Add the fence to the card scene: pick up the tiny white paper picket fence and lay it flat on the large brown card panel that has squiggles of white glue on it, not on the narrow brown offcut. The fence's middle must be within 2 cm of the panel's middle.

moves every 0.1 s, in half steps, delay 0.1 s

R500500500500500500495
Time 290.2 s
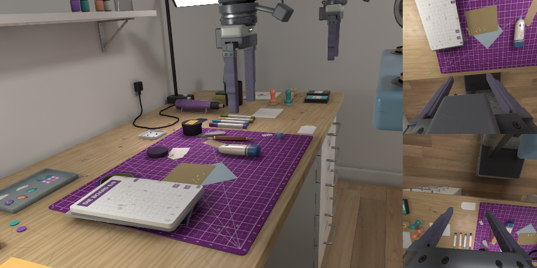C518 R594539516500600500455500411080e616425468 L516545414500600500545500589080e558428386

R488504500497506495500
R467512501492516488495
R440526504486530477500
R417540505480544469496
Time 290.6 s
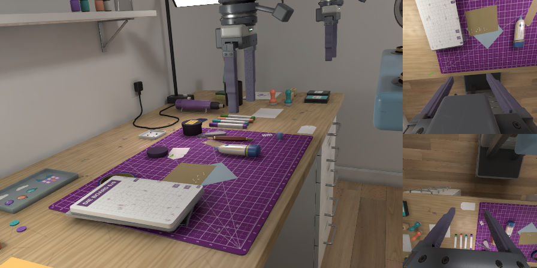C518 R591540516503600498451500413071e615425469 L516545414500600500545500589080e558428386

R398554508473552464500
R388568509469556463495
R385580511465558464500
R385588511462558468495
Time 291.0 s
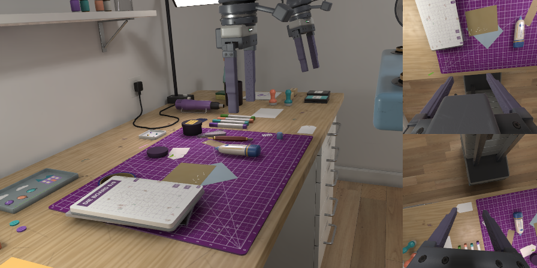C518 R576548518519596480430499429062e599434486 L516545414500600500545500589080e558428386

R390596510459558471500
R392602510458558475496
R399608506455558479500
R407614503455558482500
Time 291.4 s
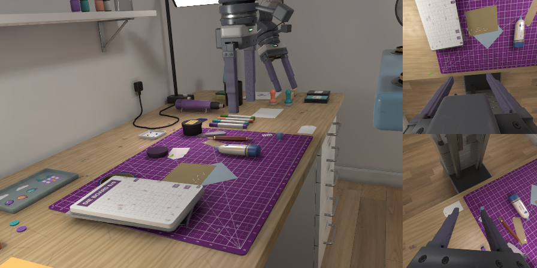C518 R559563520524585453411500454053e580457505 L516545414500600500545500589080e558428386

R423612496456556487500
R440606492457552491500
R458590487464544495500
R474574487472534496500
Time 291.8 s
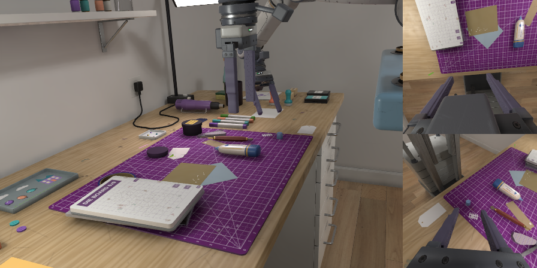C518 R547580519513569429402500482053e573487517 L516545414500600500545500589080e558428386

R486550489484522499500
R495528493492512500500
hold
hold
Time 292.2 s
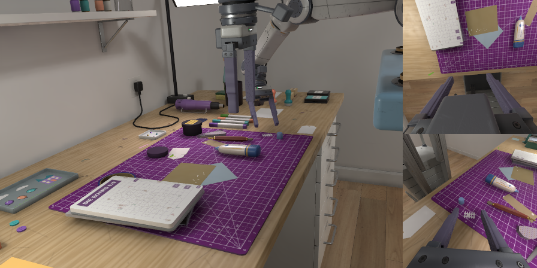C518 R544588517505562421400500494053e574502521 L516545414500600500545500589080e558428386

hold
hold
R501508496500502500460
R502516492500502500460
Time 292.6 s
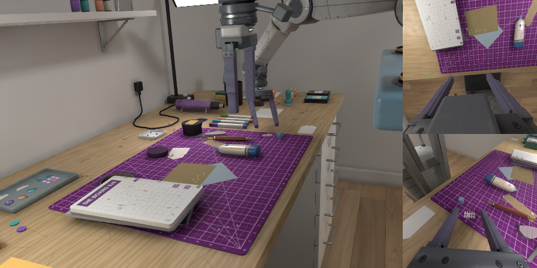C518 R544588517504562421400500495050e575502521 L516545414500600500545500589080e558428386

R504524489500502500476
R504526489
R504524491
R502520492
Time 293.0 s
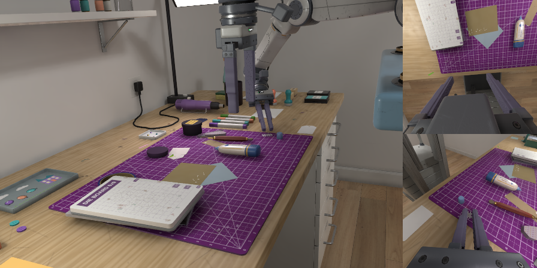C518 R545592516503562421400500496011e575503521 L516545414500600500545500589080e558428386

R501516494
R501512496
hold
hold
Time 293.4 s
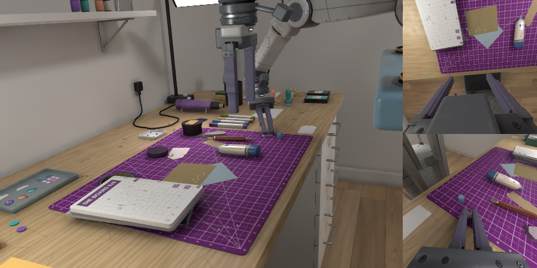C518 R545594515503561421400500496011e574505521 L516545414500600500545500589080e558428386

hold
R500506498500500500495
hold
hold
R500506500502500500497
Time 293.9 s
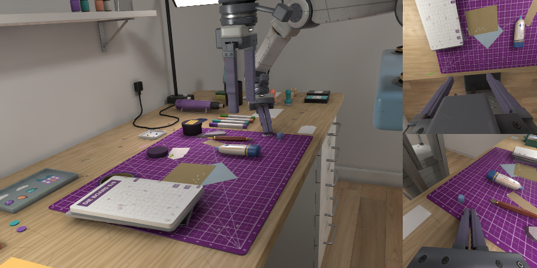C518 R545594515503561421400500496004e574505521 L516545414500600500545500589080e558428386

hold
hold
R500506500502500500509
hold
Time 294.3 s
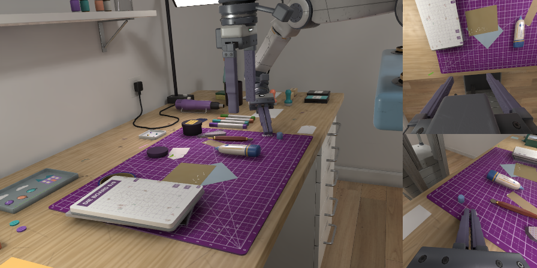C518 R545594515503561421400500496003e574505521 L516545414500600500545500589080e558428386

hold
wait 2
R500500500
R500494500
R498482498
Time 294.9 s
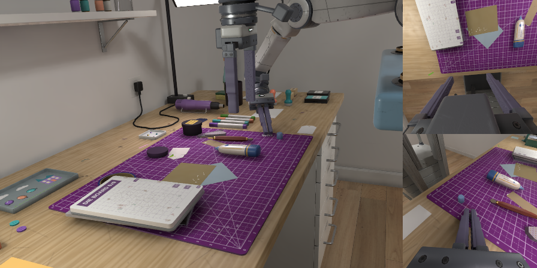C518 R545594515503561421400500496004e574505521 L516545414500600500545500589080e558428386

R496470497
R496472497
hold
hold
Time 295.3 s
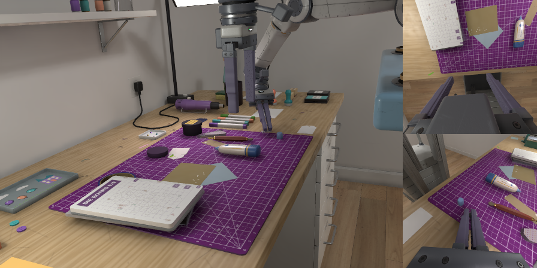C518 R545590514503562422400499496004e574501521 L516545414500600500545500589080e558428386

hold
hold
R490486488
R479474475498502498500
R459462453
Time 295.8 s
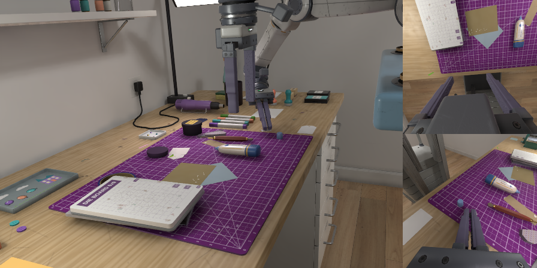C518 R544589514503562421400500496004e574500521 L516545414500600500545500589080e558428386

R440456435
R423458417500500500500
R412462404
R407470397
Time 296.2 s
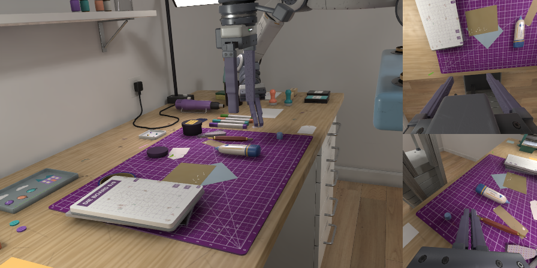C518 R535582504503561421400501496004e569493516 L516545414500600500545500589080e558428386

R403476394
R402484392
R400490392
R400496392
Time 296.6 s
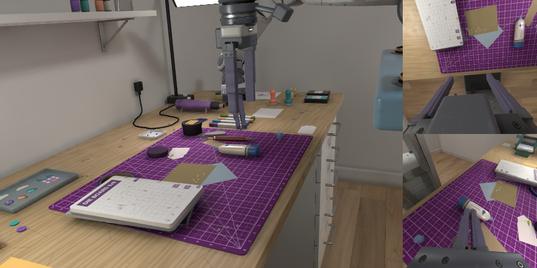C518 R520579487504562421400501496004e560489505 L516545414500600500545500589080e558428386

R400500392
R402508392
R402514392
R403524394
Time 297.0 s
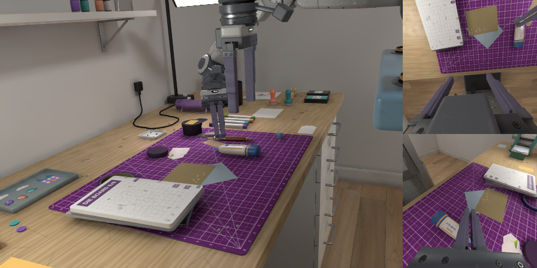C518 R504579470504562421400501496004e552492495 L516545414500600500545500589080e558428386

R405534397
R417544407
R432552425
R452554447
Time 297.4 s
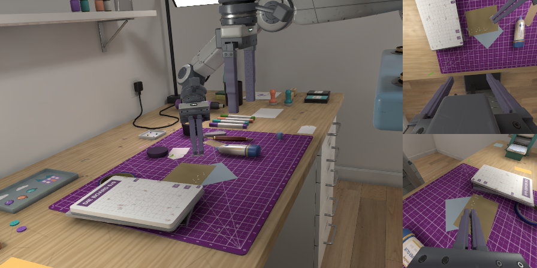C518 R490585455504562421400501496004e546504484 L516545414500600500545500589080e558428386

R470550467
R485540483
R493528493
hold
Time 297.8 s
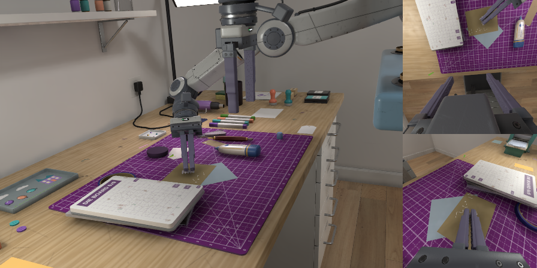C518 R485592449503561421400500496004e545519479 L516545414500600500545500589080e558428386

hold
R500504500
R500502500
hold
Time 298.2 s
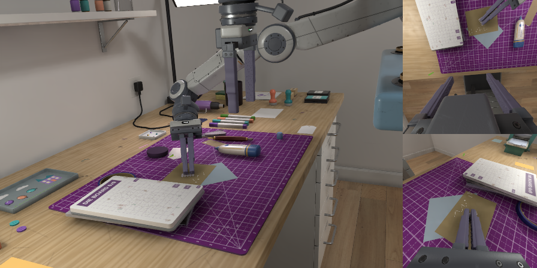C518 R485593449503561421400500496004e545522479 L516545414500600500545500589080e558428386

hold
R500500500500500500510
R500500500500500500509
hold
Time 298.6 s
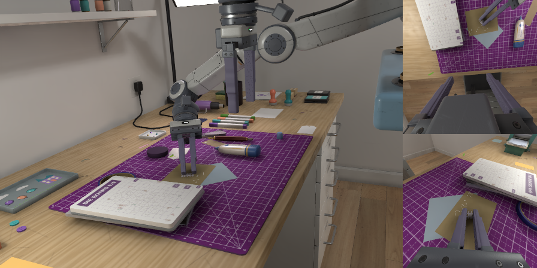C518 R485593449503561421400500496014e545522479 L516545414500600500545500589080e558428386

hold
R500500500500500500503
R500494500
R500486500500500500534
R500466500
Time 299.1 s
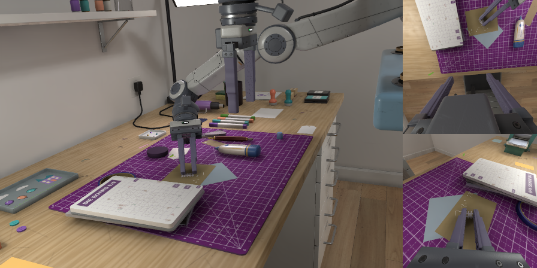C518 R485593449503561421400500496016e545522479 L516545414500600500545500589080e558428386

R500444500500500500535
R500420500
R500404500
R500404500
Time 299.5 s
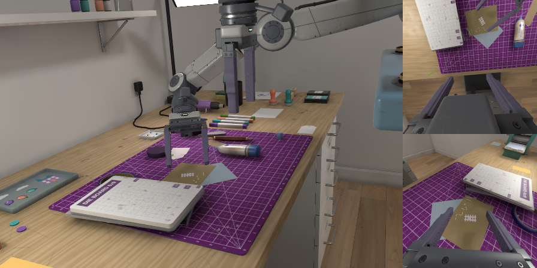C518 R485586449503561421400500496080e544513479 L516545414500600500545500589080e558428386

R502416500
R502444498
hold
hold
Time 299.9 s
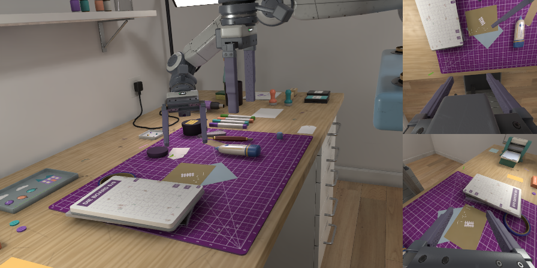C518 R485573449503561421400500496080e544499479 L516545414500600500545500589080e558428386

R500496500
hold
hold
hold
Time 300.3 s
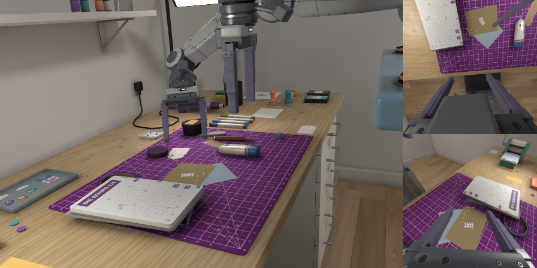C518 R485571449503561421400500496080e544498479 L516545414500600500545500589080e558428386

hold
hold
hold
hold
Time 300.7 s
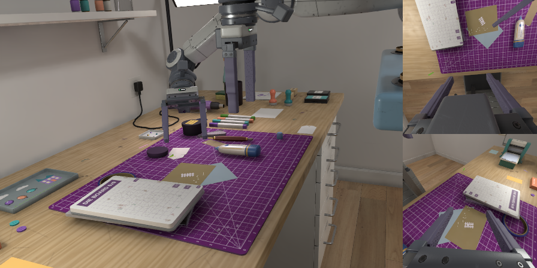C518 R485572449503561421400500496080e544498479 L516545414500600500545500589080e558428386

hold
hold
hold
hold
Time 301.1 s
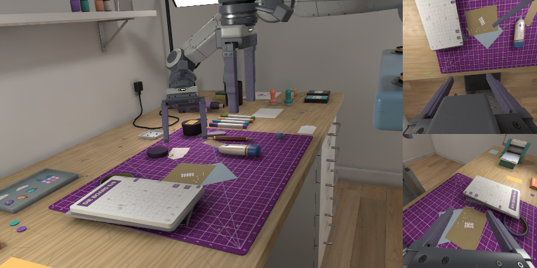C518 R485572449503561421400500496080e544498479 L516545414500600500545500589080e558428386

done
